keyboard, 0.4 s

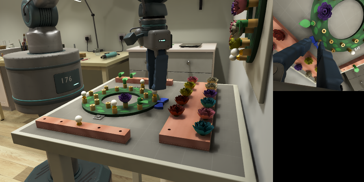R 44 164 554, 0 100 0, -24 0 97, 23. Camera 1024, -2 31 95, 100 5 0

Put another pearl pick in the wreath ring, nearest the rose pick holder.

> f7
